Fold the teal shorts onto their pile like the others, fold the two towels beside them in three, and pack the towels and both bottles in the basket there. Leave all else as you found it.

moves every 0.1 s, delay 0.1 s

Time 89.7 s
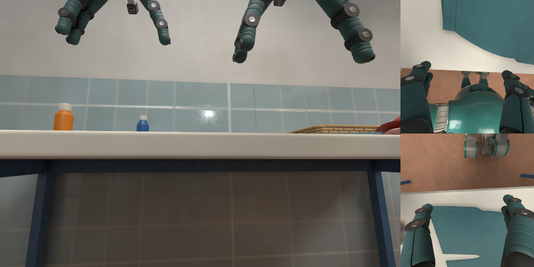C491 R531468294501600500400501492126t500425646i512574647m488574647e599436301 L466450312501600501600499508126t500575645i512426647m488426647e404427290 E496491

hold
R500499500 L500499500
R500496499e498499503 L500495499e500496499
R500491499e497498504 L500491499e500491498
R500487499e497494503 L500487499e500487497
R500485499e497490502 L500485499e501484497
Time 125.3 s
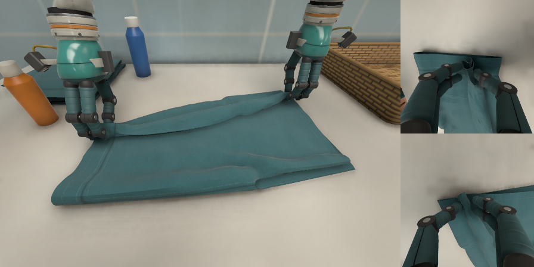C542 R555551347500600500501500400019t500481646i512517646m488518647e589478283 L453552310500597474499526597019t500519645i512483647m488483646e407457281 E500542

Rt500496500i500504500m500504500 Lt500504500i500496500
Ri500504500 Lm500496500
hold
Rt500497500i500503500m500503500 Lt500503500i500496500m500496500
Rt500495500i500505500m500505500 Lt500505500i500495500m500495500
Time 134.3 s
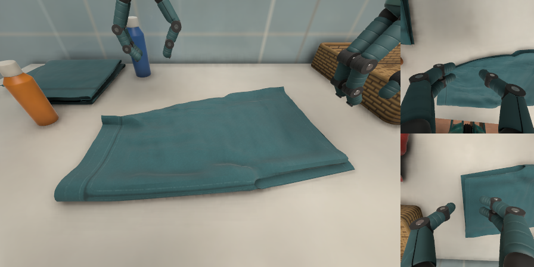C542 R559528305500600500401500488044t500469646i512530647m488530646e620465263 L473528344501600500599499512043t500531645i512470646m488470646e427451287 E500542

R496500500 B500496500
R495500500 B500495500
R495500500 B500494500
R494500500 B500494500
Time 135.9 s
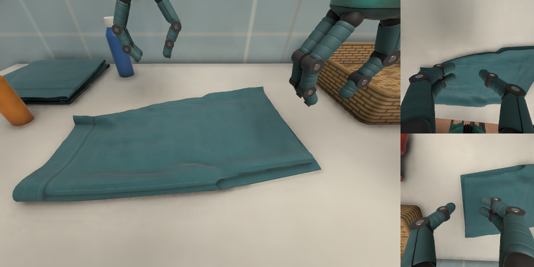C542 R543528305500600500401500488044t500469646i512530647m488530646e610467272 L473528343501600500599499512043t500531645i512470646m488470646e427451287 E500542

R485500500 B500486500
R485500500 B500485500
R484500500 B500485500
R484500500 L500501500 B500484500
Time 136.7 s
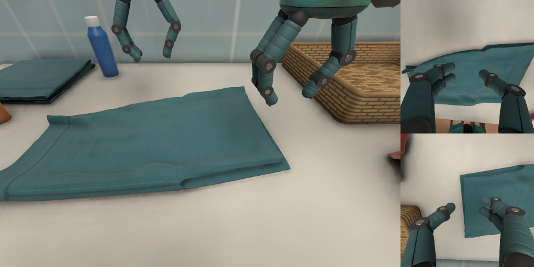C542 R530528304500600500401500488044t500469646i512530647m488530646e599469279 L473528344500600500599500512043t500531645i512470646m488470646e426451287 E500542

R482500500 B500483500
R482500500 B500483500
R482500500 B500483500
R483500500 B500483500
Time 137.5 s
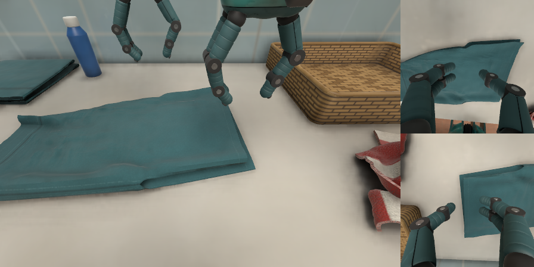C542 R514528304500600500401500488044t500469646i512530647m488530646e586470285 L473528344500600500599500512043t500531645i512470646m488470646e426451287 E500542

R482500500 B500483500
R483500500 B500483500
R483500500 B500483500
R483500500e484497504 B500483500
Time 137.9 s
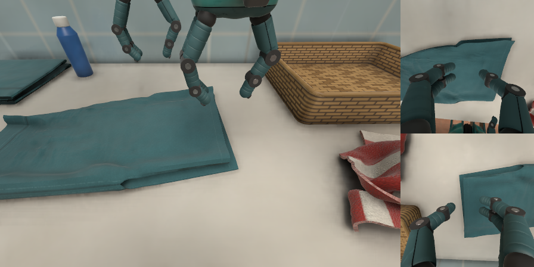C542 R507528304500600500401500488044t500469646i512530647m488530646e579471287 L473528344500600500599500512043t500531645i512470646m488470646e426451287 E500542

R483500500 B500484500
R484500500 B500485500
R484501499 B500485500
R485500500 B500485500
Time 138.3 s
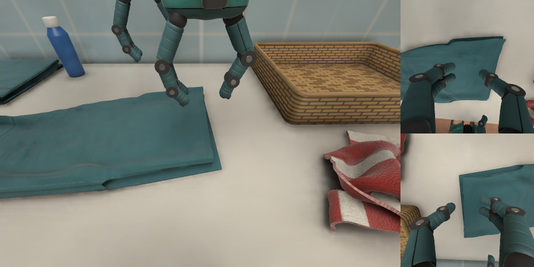C542 R498528304500600500401500488044t500469646i512530647m488530646e571471289 L473528343500600500599500512043t500531645i512470646m488470646e427451287 E500542

R485499500 B500485500
R485500500 B500485500
R486500500 B500486500
R487500500 B500487500
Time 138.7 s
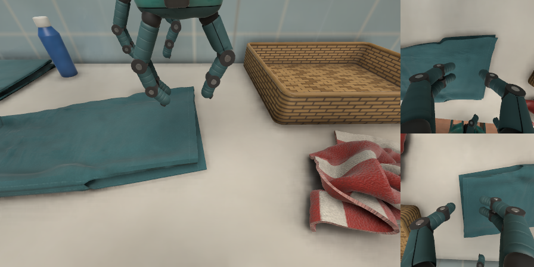C542 R492528304500600500401500488044t500469646i512530647m488530646e565471290 L473528344500600500599500512043t500531645i512470646m488470646e427451287 E500542

R487500500 B500487500
R487500500 B500488500
R488500500 B500488500
R489500500 B500489500
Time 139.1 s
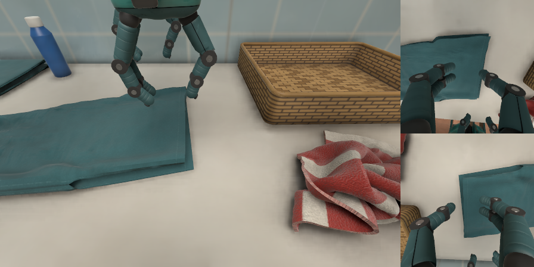C542 R487528304500600499401500488044t500469646i512530647m488530646e559471290 L473528344500600500599500512043t500531645i512470646m488470646e427451287 E500542

R490500500 B500490500
R490500500 B500490500
R490500500 B500491500
R492500500 B500492500
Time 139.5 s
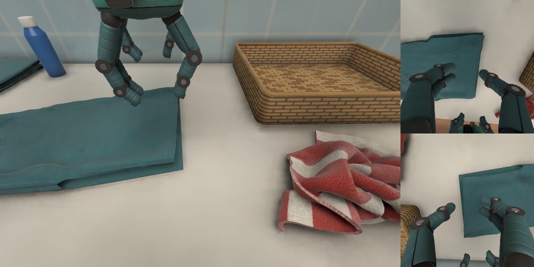C542 R482528304500600499401500488044t500469646i512530647m488530646e555471290 L473528344500600500599500512043t500531645i512470646m488470646e427451287 E500542

R493500500 B500493500
R493500500 B500493500
R493500500 B500494500
R494500500 B500495500
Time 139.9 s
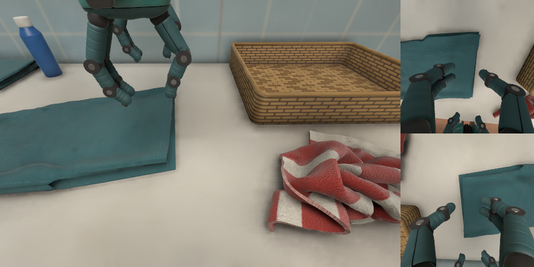C542 R480528304500600499401500488044t500469646i512530647m488530646e552471290 L473528344500600500599500512043t500531645i512470646m488470646e427451287 E500542

R495500500 B500495500
R496500500 B500496500
R498500500 B500497500
R498500500
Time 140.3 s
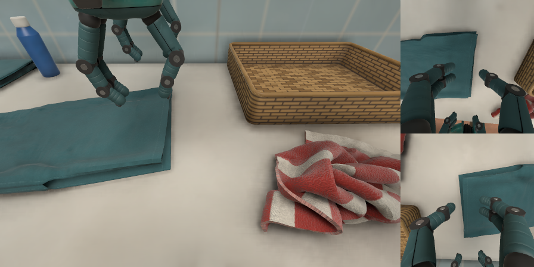C542 R478528304500600499401500488044t500469646i512530647m488530646e550471289 L473528344500600500599500512043t500531645i512470646m488470646e427451287 E500542

B500499500
hold
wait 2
E510497
E535489
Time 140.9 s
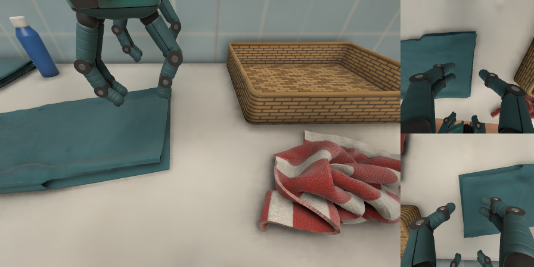C542 R477528304500600500401500488044t500469646i512530647m488530646e550471289 L473528344500600500599500511043t500531645i512470646m488470646e427451287 E500542

E568479
E598471
E614466
E613466
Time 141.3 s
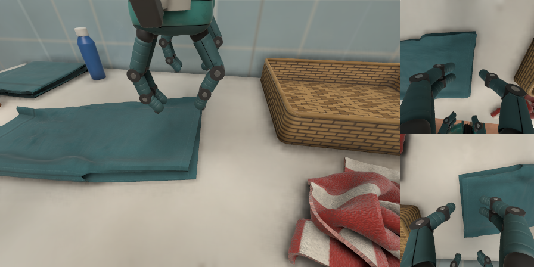C538 R495530306500600500401500511044t500469646i512530647m488530646e563472275 L500529346500600500599500488043t500531645i512470646m488470646e443453302 E513538

E593472
E560482
hold
hold
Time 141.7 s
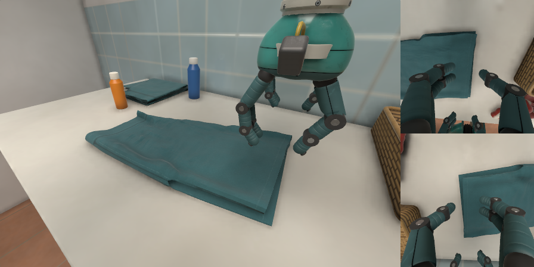C530 R529533299500600500415500553044t500469646i512530647m488530646e577475242 L551532333500600500585499447043t500531645i512470646m488470646e480456318 E539530

hold
hold
hold
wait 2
B500503500
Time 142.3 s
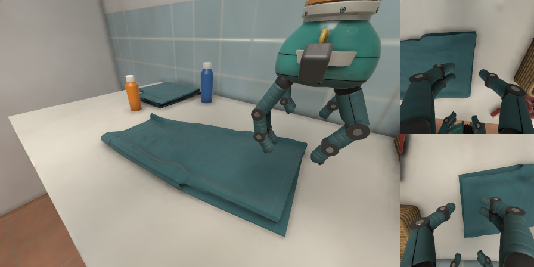C530 R531533299500600500416500555044t500469646i512530647m488530646e577475240 L553533332500600500583500445043t500531645i512470646m488470646e482456318 E540530

B500508500
B500514500
B500520500
B500526500
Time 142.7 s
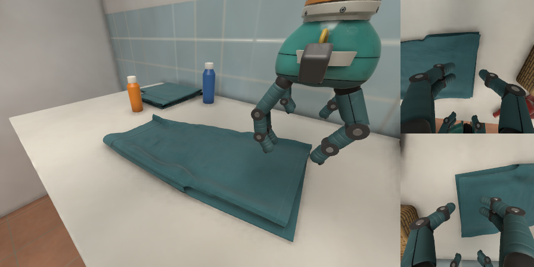C530 R531533299499600500416500555044t500469646i512530647m488530646e577475241 L553533332500600500583500445043t500531645i512470646m488470646e482456318 E540530

B500530500
B500533500
B500534500
B500535500
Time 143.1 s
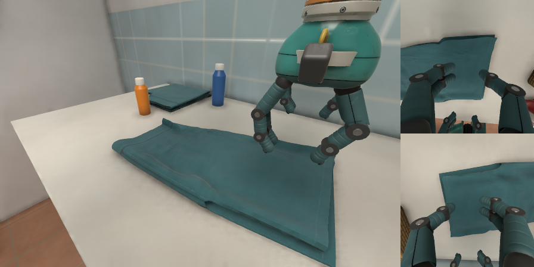C530 R531533299499600500416500555044t500469646i512530647m488530646e577475240 L553533332500600500583500445043t500531645i512470646m488470646e482456318 E540530

B500534501
B500533501
B500530500
B500526500
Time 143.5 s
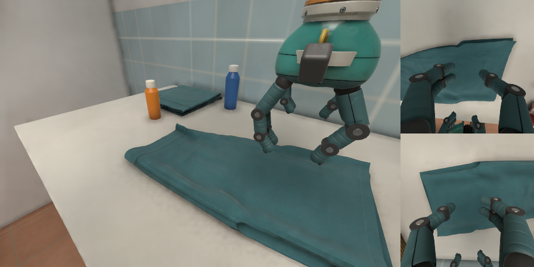C530 R531533299500600500416500555044t500469646i512530647m488530646e579475239 L553533332501600500583499445043t500531645i512470646m488470646e483456317 E540530

B500521500
B500516500
B500510500
hold
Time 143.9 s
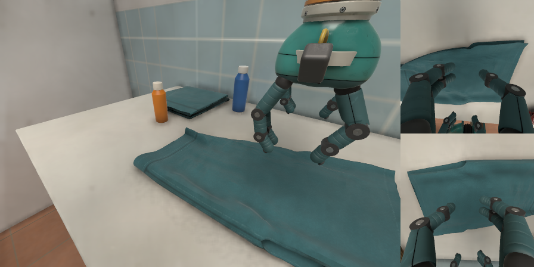C530 R531533299500600500416500555044t500469646i512530647m488530646e578475240 L553533332501600500583499445043t500531645i512470646m488470646e482456318 E540530

hold
hold
R496504496t500499500i500501500m500501500 L499505498t500501500i500499500m500498500 B500501500
R490510493500501500500t500497500i500503500m500503500 L496510497500501500500t500504500i500496500m500496500
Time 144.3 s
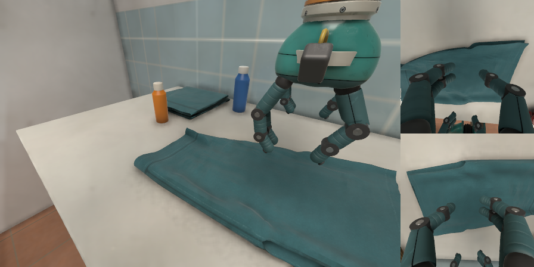C530 R531533299499600500416500555044t500469646i512530647m488530646e577475241 L553533332500600500583500445043t500531645i512470646m488470646e481456318 E540530

R486517489500502500500t500497500 L493517495500502500500
R486521487500503500500t500496500i500503500m500504500 L494521494500502500500t500504500i500496500m500496500
R488525488500503500500t500496500i500503500m500504500 L495525493500503501500t500503500i500497500m500497500
R490526491501502500500i500503500 L496526494t500503500i500497500m500497500
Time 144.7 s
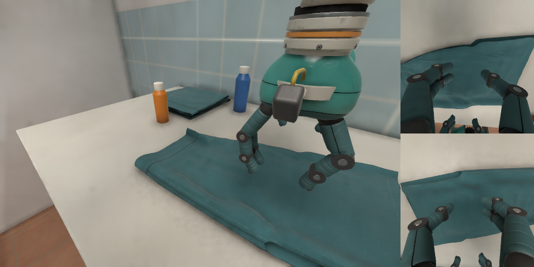C530 R525542293500600500419500558052t500465646i512534647m488534646e577482240 L551542329500600500581500442052t500535645i512466646m488466646e480460320 E540530

R493527494500502500500 L496528496500502500500
R496527497 L497527498
R498522500 L498523499
R499517500 L499516500
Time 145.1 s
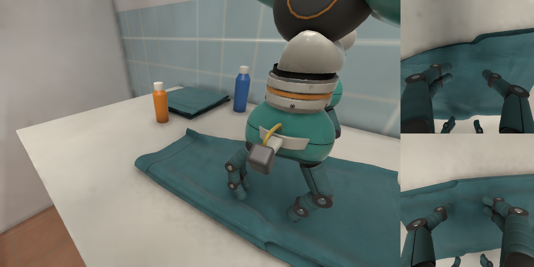C530 R523553291500600500420500560055t500463646i512536647m488535646e575488239 L549553327500600500580500440056t500537645i512464646m488464646e481466320 E540530

R500509500 L500509500
L500503500
hold
hold
R500501500 L500501500
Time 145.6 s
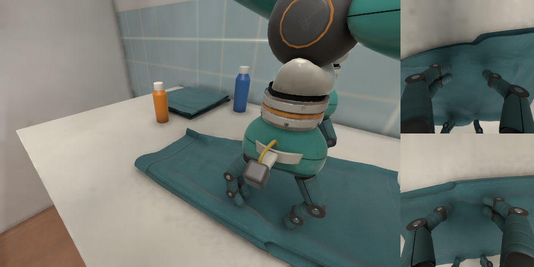C530 R523555291500600500420500560055t500463646i512536647m488535646e575489239 L549555327500600500580500440056t500537645i512464646m488464646e481468319 E540530

R500502500 L500503500
R500503500 L500504500
R500504500 L500504500
R500504500 L500504500
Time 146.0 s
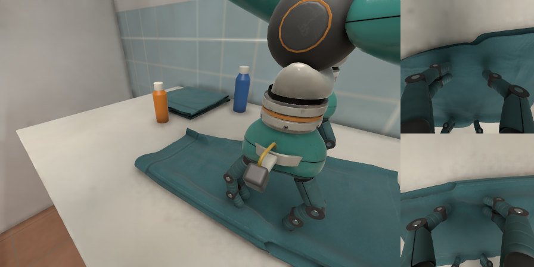C530 R523557291500600500420500560055t500463646i512536647m488535646e575490239 L549557327500600500580500440056t500537645i512464646m488464646e481468319 E540530

R500504500 L500504500
R500503500 L500504500
R500503500 L500504500
R500503500 L500504500
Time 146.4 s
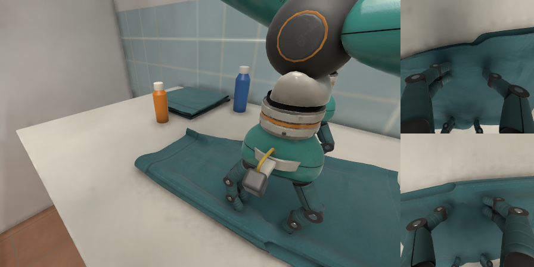C530 R523558291500600500420500560055t500463646i512536647m488535646e574491239 L549559327500600500580500440056t500537645i512464646m488464646e482470319 E540530

R500504500 L500504500
R500504500 L500504500
R500503500 L500503500
R500503500 L500503500
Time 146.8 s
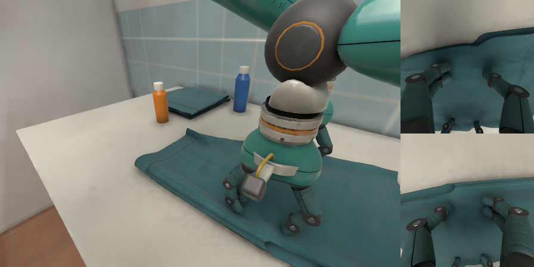C530 R522560291500600500420500560055t500463646i512536647m488535646e574491239 L549560327500600500580500441056t500537645i512464646m488464646e482471319 E540530

R500504500 L500504500
L500505500
Ri500501500 L500504500
R501503500m500501501 L500504500
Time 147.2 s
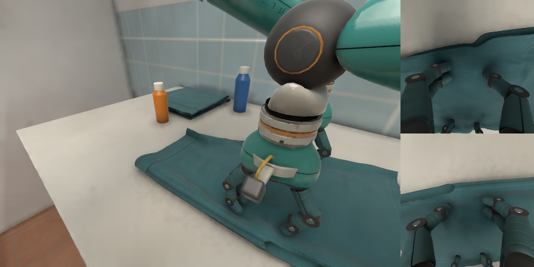C530 R522560291499600500420499560055t500463646i512535646m488535646e574492239 L549562328500600500580500441056t500537645i512464646m488464646e482472319 E540530

R501504500 L500504500
R500504500500500499500m500502501 L500504500t500501501
Ri500502501
R501503500 Li500500501
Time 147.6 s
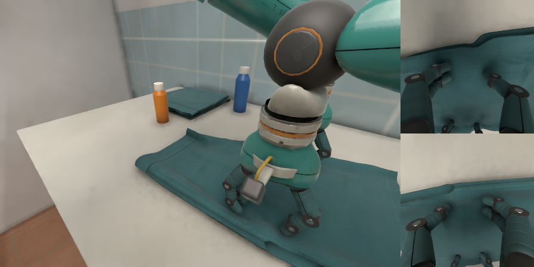C530 R522560292500600501420499559055t500463646i512535646m488535646e574492239 L549562328500600500580500440056t500536645i512464646m488464646e482472319 E540530

Lm500500501
hold
Rt500503499i500498500m500498500 Lt500498500i500502500m500502500
Rt500509498i500494499m500494499 Lt500491499i500507499m500507499
Rt500514498i500490499m500490499 L499503501t500486497i500511498m500511498
R501502500t500513498i500490499m500490499 Lt500485497i500512498m500511498
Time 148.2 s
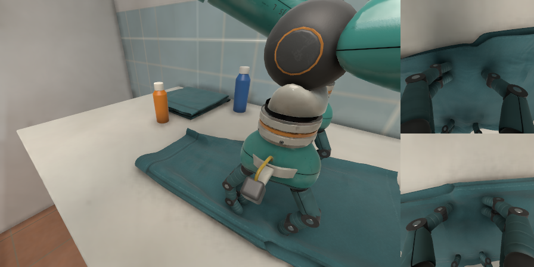C530 R522560292499600501420499559049t500467645i512533646m488533646e574492239 L549562328500600500580500440050t500533645i512466646m488466646e482472319 E540530

Rt500514497i500487498m500487498 Lt500484496i500513498m500513498
R501503499t500508499i500490499m500491499 L500502500t500491498i500509499m500509499
Rt500503500i500494500 Lt500496500i500506500m500506500
Rm500497501 L500502499t500501502m500502501
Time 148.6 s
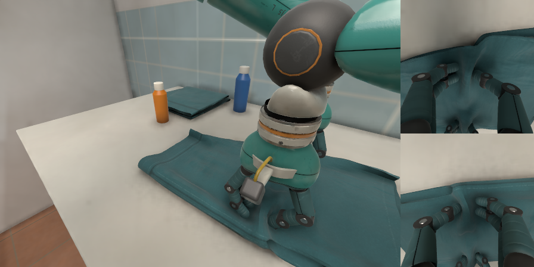C530 R522560292500600501420499559024t500481643i512522645m488522645e574492239 L549562328500600500580500441023t500518642i512478644m488478644e482472319 E540530

Rt500499501m500499501 L500503500t500502502i500501501
R501504499t500498502i500499501m500500501 L500504500t500502502i500500501m500500501
Rt500498502i500500501 Lt500502501
Rt500498501 Lt500503501m500499501
Rt500498501m500501501 Lt500503501i500499501
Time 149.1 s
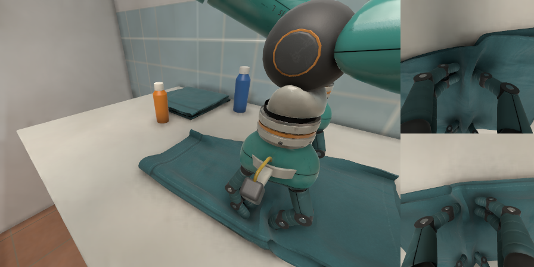C530 R522560292500600501420499560026t500479644i512522646m488521646e574492239 L549562328500600500580500441024t500519644i512478645m488478645e482472319 E540530

Rt500496501i500502501m500502501 Lt500505501i500498501m500498501
Rt500495501i500503501m500504501 Lt500507501i500496501m500496501
R501504499t500494501i500504501m500505501 Lt500507502
Ri500504501m500505501 L500504500t500507502i500496502m500496502
R501503500t500495501i500504501m500506501 Lt500506502i500496502m500495502
Rt500501500i500500501m500500501 Lt500500501i500499501m500499501
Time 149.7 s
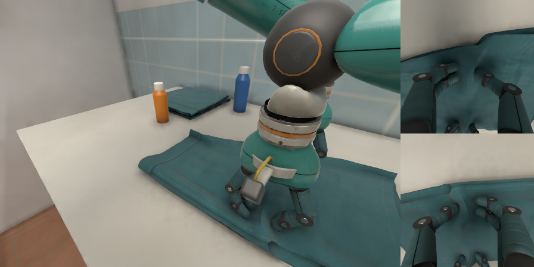C530 R522560292500600501420500560030t500475645i512523646m488522646e574492239 L549562328500600500580500440030t500524644i512477646m488477646e482472319 E540530

Rt500505499i500497500m500497500 L499504501t500495499i500503499m500503499
Rt500510498i500494499m500493499 Lt500490497i500507498m500507498
Rt500511497i500493498m500492498 L499503501
Rt500514495i500489497m500489497 L499503500t500488496i500510498m500509498
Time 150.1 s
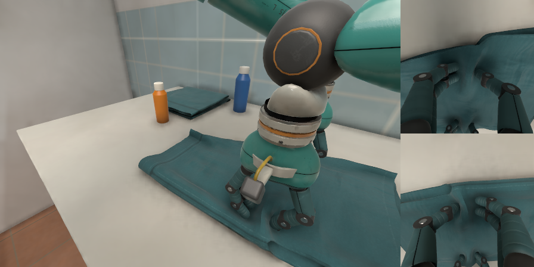C530 R522560292500600501420499560026t500478644i512522646m488521646e574492239 L549562328500600500580500440026t500521644i512478645m488478645e482472319 E540530

R501503499t500511497 Lt500489497i500510498m500510498
Rt500512496i500489497m500489497 L500503500t500484494i500514496m500514496
R500503499 Lm500511497
R500503499t500505499i500494500m500493499 L500504500t500492497i500508498m500508498
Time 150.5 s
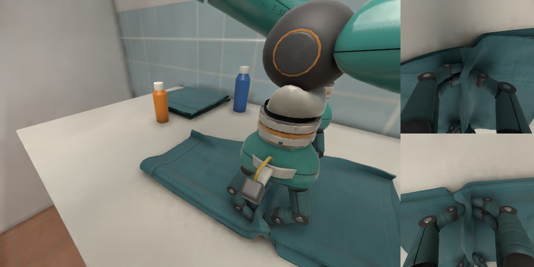C530 R522561292500600501420500559006t500490641i512513643m488513644e574492239 L549562328500600500580500441007t500510641i512486644m488487643e482472319 E540530

R500503499t500501501i500498501m500497500 Lt500496499i500505499m500504500
R501504499t500499502i500500501m500499501 Lt500498500i500503500m500502500
Rt500498502i500500501 Lt500500501i500501501m500500501
Rt500497502i500501501m500500501 L499505500t500501501i500500501m500499501
Rt500496502 Lt500502501i500499501m500498501
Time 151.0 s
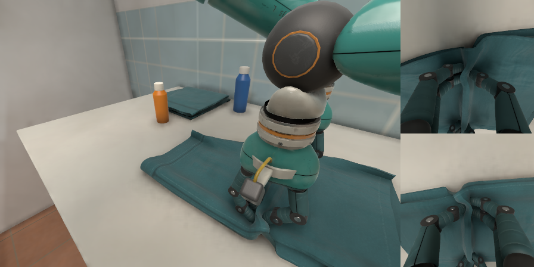C530 R523561292500600501420500559005t500490643i512512644m488512645e574492239 L549562328500600500580500440007t500512642i512487644m488488644e483472318 E540530

Ri500502501m500501501 Lt500499500i500502500m500501500
Rt500496502i500502502m500502502 L499504500t500496499i500503499m500502500
R501504499t500497501m500502501 Lt500491497i500508498m500507499
Rt500502500i500499501m500498500 Lt500484493i500513496m500512496
R500504499t500508497i500495498m500494498
hold
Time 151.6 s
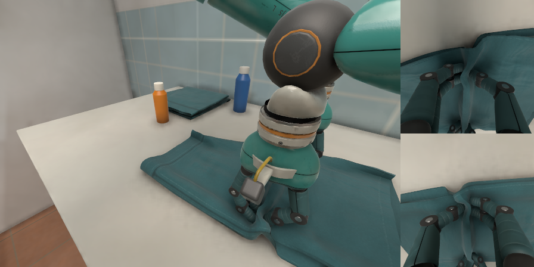C530 R523560292500600501420500560006t500489643i512512645m488511645e574492239 L549562328500600500580500441005t500510643i512488645m488489644e482472319 E540530

R501503499t500513494i500490496m500490496 Lt500482491i500515494m500514495
R501503499t500516493i500488496m500487495 L499504500t500481490i500516493m500515494
Rt500518490i500486494m500485493 L499503500
Rt500519490i500485494m500484493 Lt500480489
R501504499t500519489i500484493m500483493 L500504500i500516493
Lm500515494
Lt500481490
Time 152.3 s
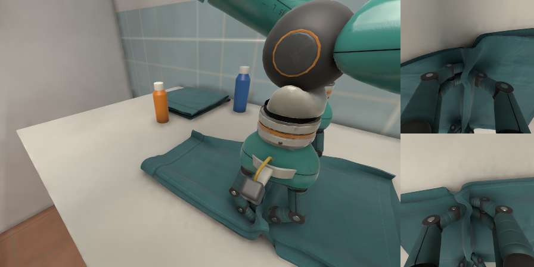C530 R523561292500600501420500559001t500492643i512510645m488510645e574492239 L549562328500600500580500441004t500510643i512489645m488490645e482472319 E540530

hold
Li500517493
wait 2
R500499499 L499500500
R500493499 L499494500
R500486500 L500486500t500480489m500515493
R500480500 L500480500
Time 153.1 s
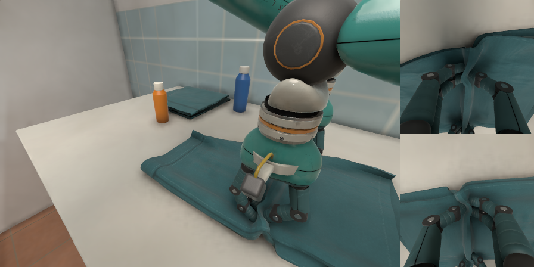C530 R522558291500600500420500560001t500492643i512510644m488510645e574491239 L549560327500600500580500440003t500510643i512489645m488490645e482471319 E540530

R500477499 L499477500
R500478499 L499478500
R499478500 L500478500
R499478500 L500479500
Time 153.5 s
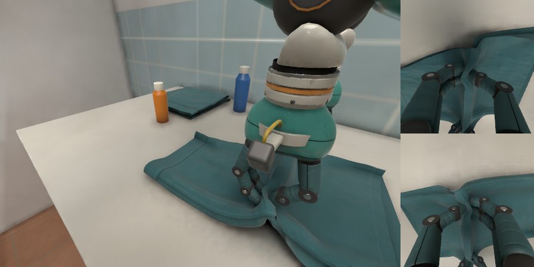C530 R523548291500600500420500559001t500492643i512510644m488510645e576487239 L549550327500600500580500440003t500510643i512489645m488490645e480465320 E540530

R499478500 L500479500
R500478500 L500479499
R500478500499501501500 L499478500
R500478500 L500478500
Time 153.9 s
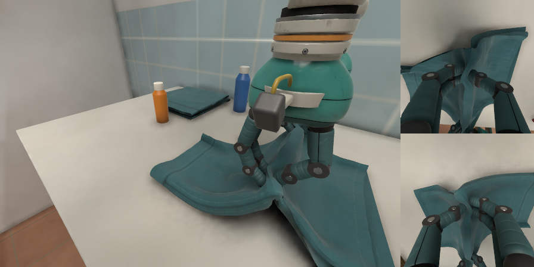C530 R523537291500600500420500560001t500492643i512510644m488510645e576480240 L549539328500600500580500440003t500510643i512489645m488490645e478458321 E540530

R499478500 L500479500
R500479499 L500479500
R500478500 L499478500
R500478500 L500478499
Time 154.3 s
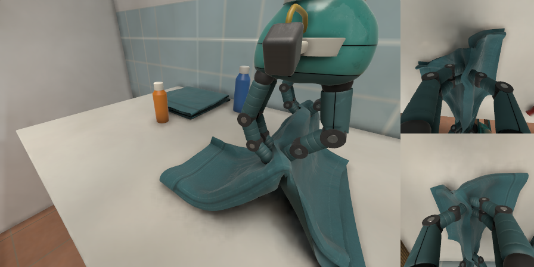C530 R523528291500600500420500560001t500492643i512510644m488510645e577475241 L549529328500600500580500440003t500510643i512489645m488490645e477453321 E540530

R499478500t500520489 L500478499
R500479500e500485501 L500479500
R500482500 L500482500
R500487500 L500488500
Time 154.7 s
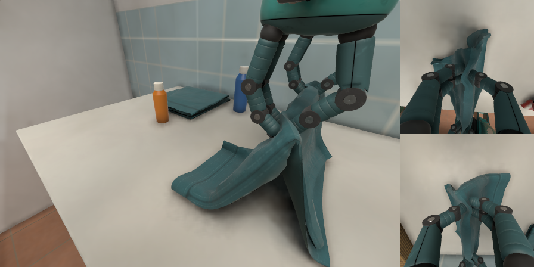C530 R523519291500600500420500560001t500492643i512510645m488510645e577471241 L549521328500600500580500440003t500510643i512489645m488490645e476450320 E540530

Rm500483492 L500495500
R500498500
hold
L500500500
